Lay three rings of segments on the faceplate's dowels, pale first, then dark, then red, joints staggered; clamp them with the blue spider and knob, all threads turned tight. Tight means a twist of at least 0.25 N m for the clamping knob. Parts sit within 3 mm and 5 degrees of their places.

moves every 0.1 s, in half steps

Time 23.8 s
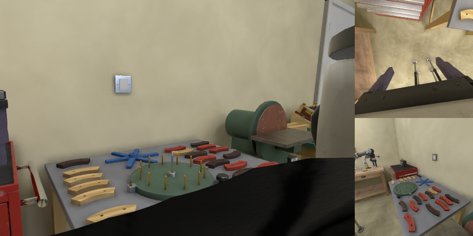C508 R434525308500600500556500583110e453488223

hold
B502498498
B506494494
B512487489
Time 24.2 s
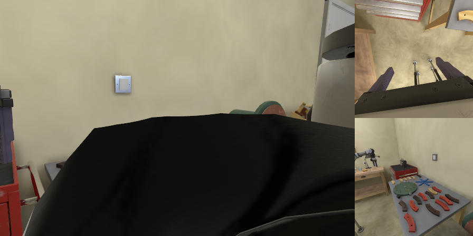C508 R434525310500600500557500582110e453488225

B519480484
B525474478
B530469473
B534465470
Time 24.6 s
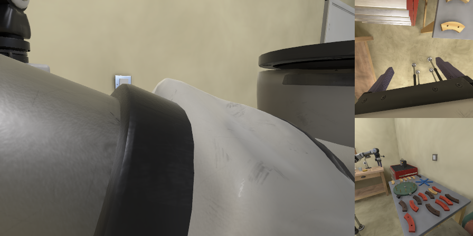C508 R437525333500600500562500579110e450488247

B537461467
B539459465
B540457463
B541457463
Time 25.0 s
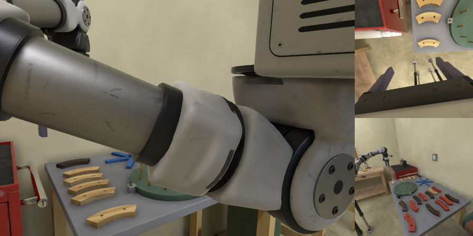C508 R446525375500600500570500571110e450488283

B540457463
B538459465
B536462467
B533466470
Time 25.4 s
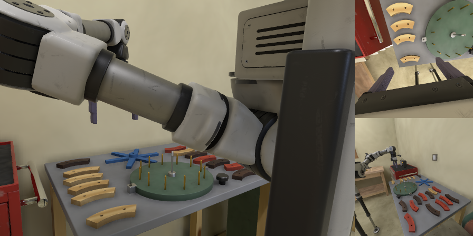C508 R459525411500600500577500564110e453488320

B529470474
B523475479
B518481484
B512488490
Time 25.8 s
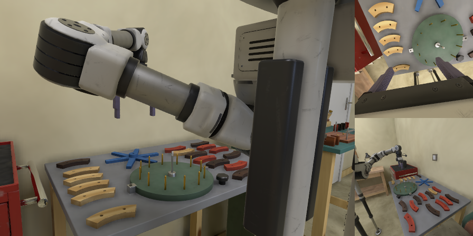C508 R467526430500600500581500559110e457488343

B505495495
hold
hold
hold
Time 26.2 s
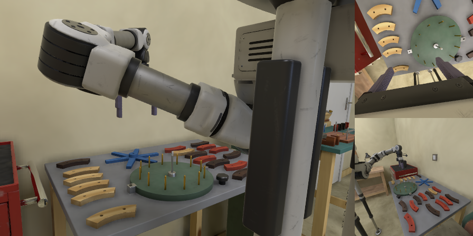C508 R468525432500600500581500559110e457488346

hold
hold
hold
R490510501500492500460
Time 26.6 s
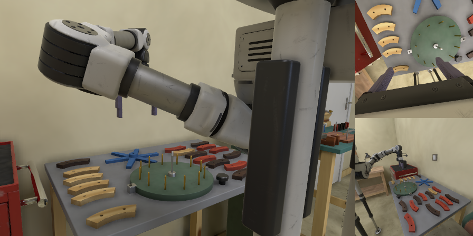C508 R468526432500600500581500559110e457488346

R479524504500480500460
R460544508500464500460
R442564512500448500460
R422578517500428500463
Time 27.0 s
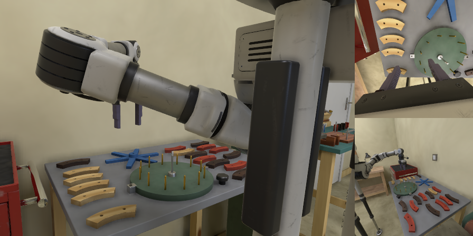C508 R458536435500600500559500581069e456491345

R406584521500416500500
R401586521500410500500
R398588521501408501500
R401588521501410501500
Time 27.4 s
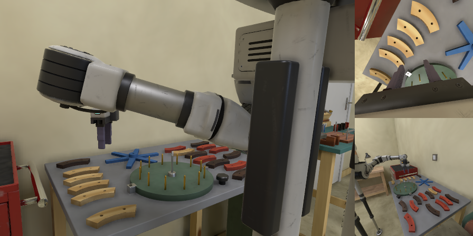C508 R437555439501600500497500600050e454497350

R405586520500414503500
R422582517500428503500
R440572513501444501500
R462552509501464501500
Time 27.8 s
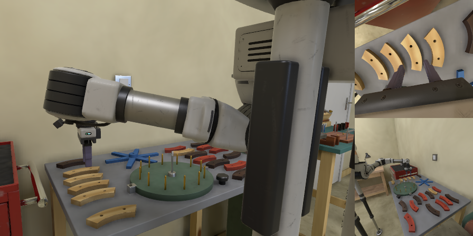C508 R422571442500600500450500587050e452505357

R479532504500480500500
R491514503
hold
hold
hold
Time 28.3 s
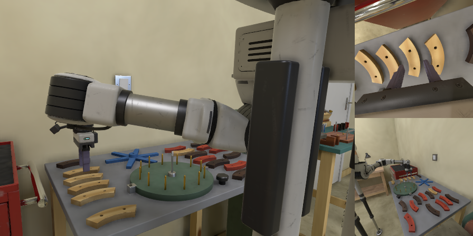C508 R420574443500600500446500584050e451507359

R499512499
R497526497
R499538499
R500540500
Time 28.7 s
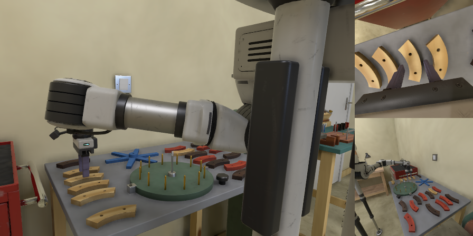C508 R420580442500600500446500584050e451510359

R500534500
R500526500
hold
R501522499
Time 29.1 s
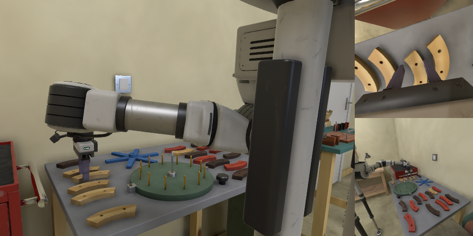C508 R420581443499600501446498584050e451511359

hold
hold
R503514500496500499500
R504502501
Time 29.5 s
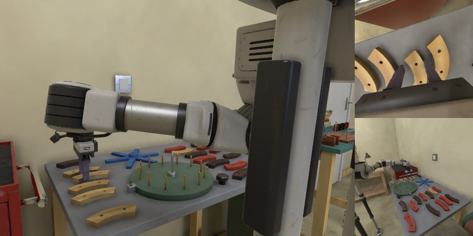C508 R420581443499600501446498584050e451511358

R504482501
R504462501
R500458500
R500470500
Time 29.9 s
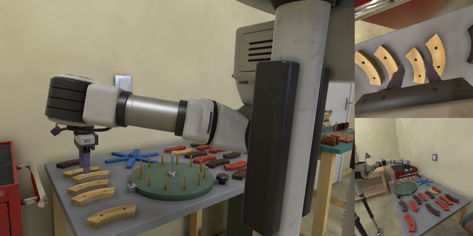C508 R420575443500600500446500584050e451508359

R500486500
hold
hold
hold
R507508510
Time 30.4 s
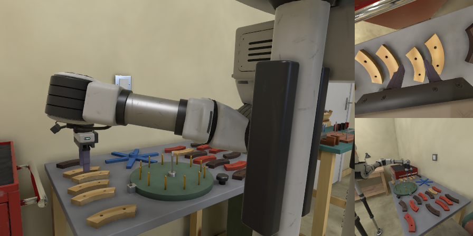C508 R420574443500600500446500584050e451507359

R515518521
R518528527
R517534526
R510530516
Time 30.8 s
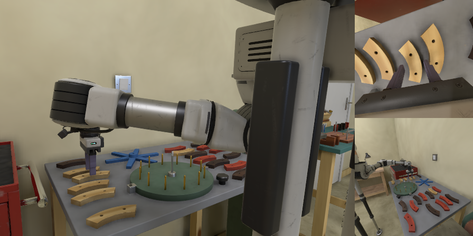C508 R424580448500600500446500584050e451510363

R504526504
R500522500
R500518500
R500510500
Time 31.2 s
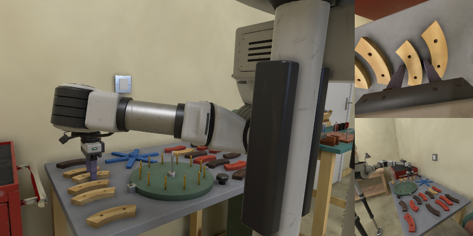C508 R424584448500600500446500584050e451512363

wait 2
R500500500500500500460
R500500500500500500460
R500500500500500500460
hold
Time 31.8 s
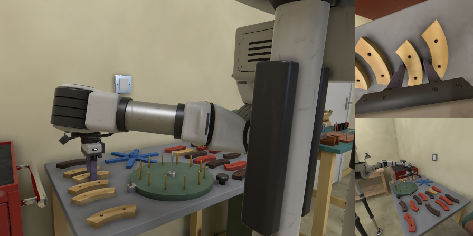C508 R424584448500600500446500584042e451512363

R500500500500500500460
R500500500500500500490
R500498500500500500490
R503486503500500500490
R510468504
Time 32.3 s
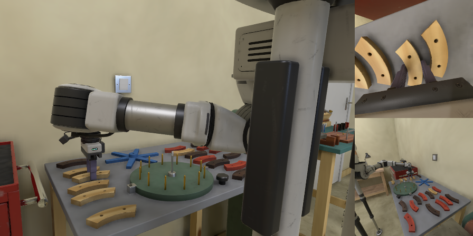C508 R424583448500600500446500584037e451512363

R527442510500498500500
R548422518
R576424532500498500500
R598440541
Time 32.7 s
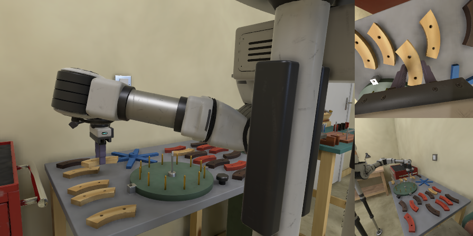C508 R434569452499600500445500583037e452504364

R614464545499498499500
R618484547500496497500
R621498550501496499500
R620500548500496500500
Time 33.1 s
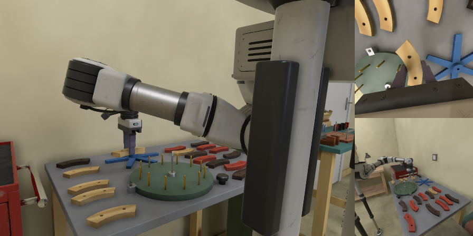C508 R456564461500600500443500582037e454499372

R607500541
R586500534500498500500
R559500523501498499500
R537500515
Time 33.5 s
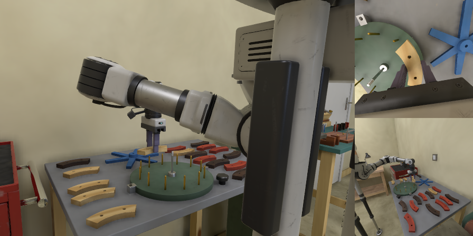C508 R478564469499600500441500581037e457498382

R518500507
hold
hold
hold
hold
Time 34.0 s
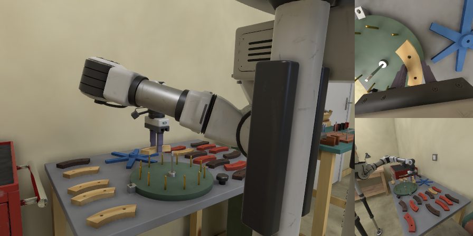C508 R480564470500600500441500581037e457498384

R497504500
R494508500
R494512500
R497514500
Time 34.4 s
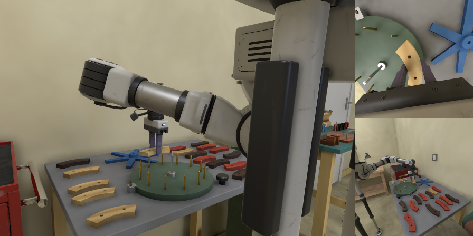C508 R479566470500600500441500581037e457498383

R500518500
R500522500
R500528500
R499534501
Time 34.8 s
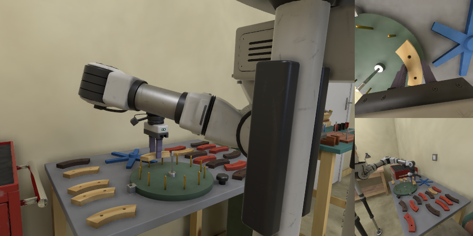C508 R479571470500600500441500581037e456501384

R499536501
R499534501
R499530501
R500526500
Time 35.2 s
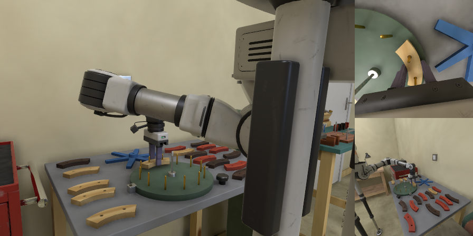C508 R479578470500600500441500581037e456504385

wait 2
R499502501
hold
R499502501499500501513
hold
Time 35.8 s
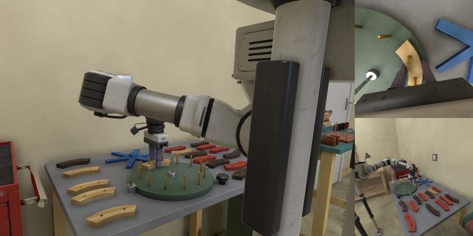C508 R479579470500600500441500581037e456505385

hold
hold
hold
hold
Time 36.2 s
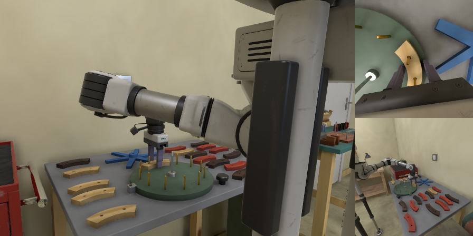C508 R479580470500600499441500581050e456505385

R501498499
R499486499
R496470499
R480446497
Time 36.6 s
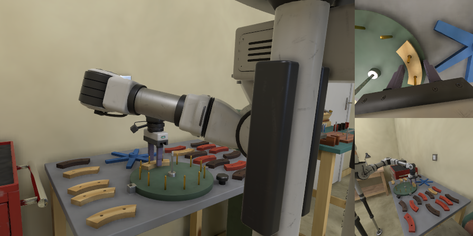C508 R479577470499600499441500581050e456503385

R462428495
R432436488
R411456483
R389480480
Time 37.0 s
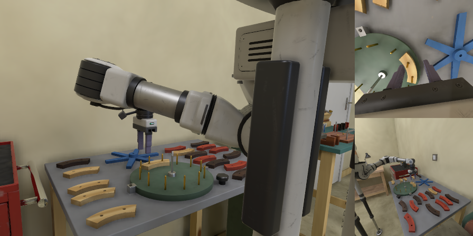C508 R466564468499600500441500581050e456499379

R379494479500502500500
R372500477
R372502477
R373508476
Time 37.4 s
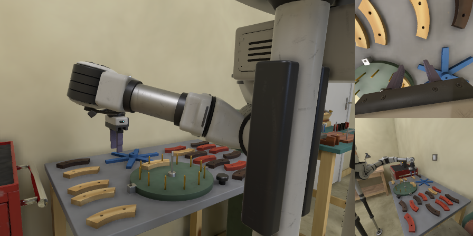C508 R439563463500600500442500581050e454501375

R377516477500502500500
R391534480
R410548485
R436546489
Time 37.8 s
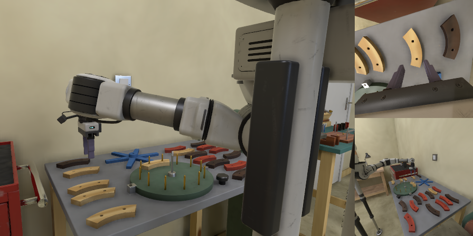C508 R416569459501600500443501582050e453508378

R462532495
R482516498
hold
hold
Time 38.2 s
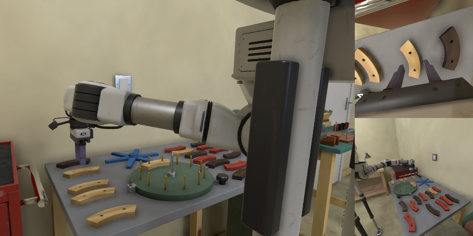C508 R411574458500600500443500582050e454511379

hold
R504512501
R507526502500502500500
R504538501
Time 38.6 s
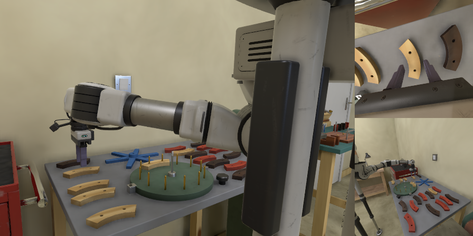C508 R411576458500600500443500582050e453512379

R501540501
R500534500
R500524500
R500512500
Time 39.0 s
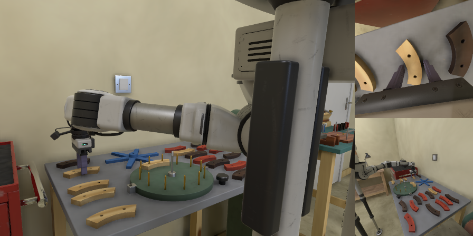C508 R412583459500600500443500582050e453515379

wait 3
R500500500500500500460
R500500500500500500460
R500500500500500500460
hold
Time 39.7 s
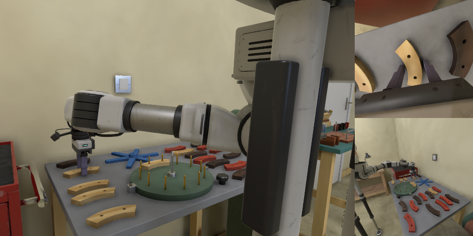C508 R412584459500600500443500582050e453516379

R500500500500500500460
R500500500500500500462
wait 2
R503492500
R504480499500496500500
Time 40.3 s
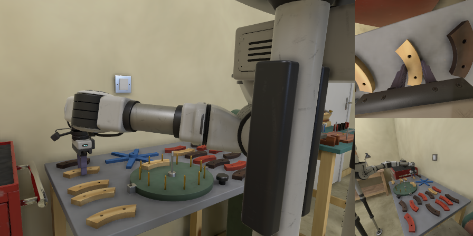C508 R412584459500600500443500582037e453515379

R513458493500488500500
R530434485500474500500
R553422471500456500500
R578426460500436500500
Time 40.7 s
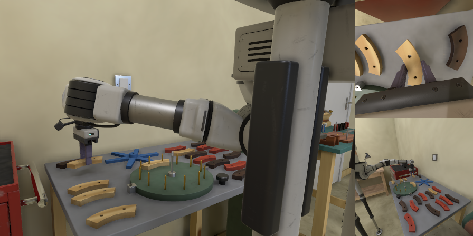C508 R418571455500600500429500570037e452507372

R595446452501422499500
R607472446501412499500e508444422
R610490443500408497500
R612498443500406497500
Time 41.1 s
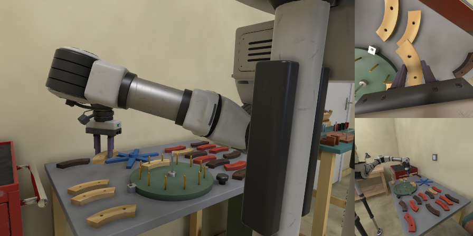C508 R439564444499600500401499517037e454495356

R612500443500406497500e514472439
R612500443499406499500e511486442
R611502442499406499500e506504446
R610500443500406497500e508504453
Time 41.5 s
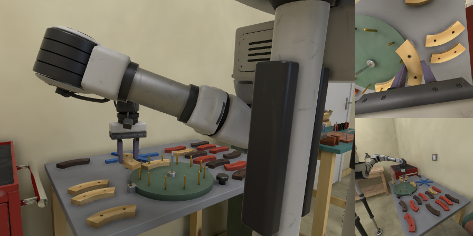C508 R463564432499600500413499450037e456491344

R601500449501414499500e505512459
R588500456500428500500e505506473
R567500468499444499500
R544500479500462497500
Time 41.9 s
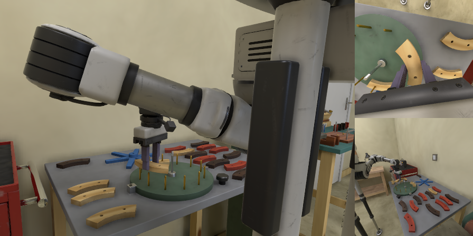C508 R481564423499600500451499413037e458491337

R524500490500480497500
R510500496
hold
hold
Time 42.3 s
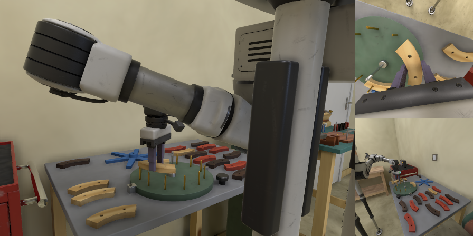C508 R484564421500600500459500409037e458490336

R500504500501498501500
R500510500
R500514500
R501516501
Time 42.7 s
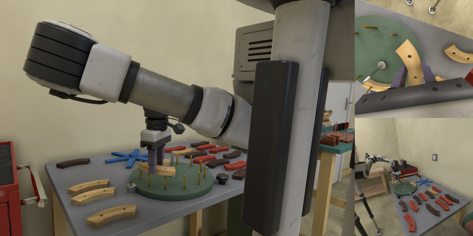C508 R484566421500600500459500409037e458491336

R500520500
R500524500
R500528500
R500532500
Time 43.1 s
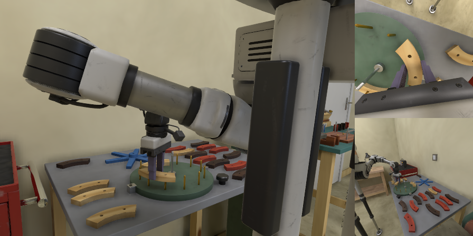C508 R484572421500600500459500409037e457493338

R499534499
R499534499
R500530500
R500524500
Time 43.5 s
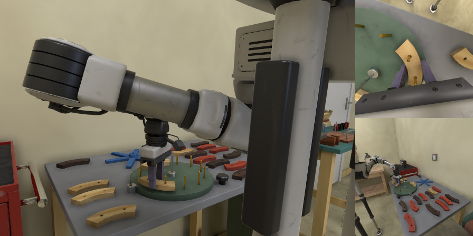C508 R484579421500600500459500409037e456496339

R500514500
hold
hold
R500502500499498501513
hold
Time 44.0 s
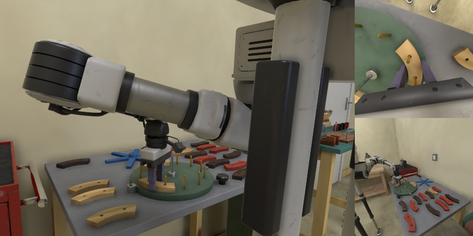C508 R484579421500600500460500409037e455497339

R499502499500500500500
hold
hold
hold
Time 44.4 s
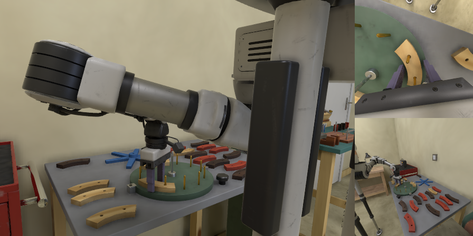C508 R484580421500600500460500409050e456497339

R500494500
R499482501500502500500
R492460500500512500500
R480438497500526500500
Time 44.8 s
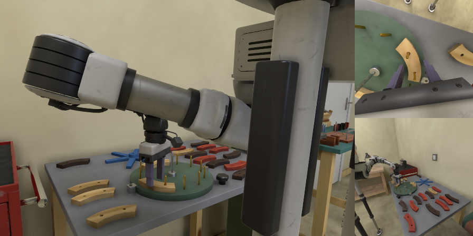C508 R484575421500600500456500410050e456495338

R466432494500544500500
R452444491500562500500
R439466489500576500500
R434486489500586500500
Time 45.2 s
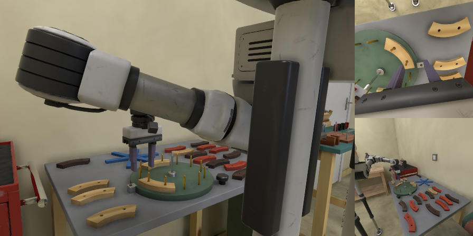C508 R472563419500600501419500442050e459494331

R431498489499592501500e496540479
R429502488499592501500
R429500488500592500500
R431500489500594500500
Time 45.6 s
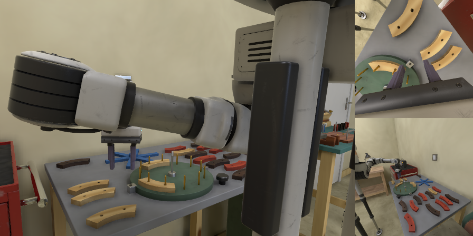C508 R457563417500600500400500505050e458502327

R432504488499594501500
R432512488499592501500
R436526489500584500500
R446542491500572500500
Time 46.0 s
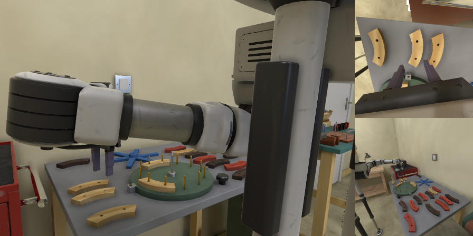C508 R445566415500600500419500559050e457508326

R459546492501554501500
R475536497501536501500
R487522498499520501500
R496508499499508501500
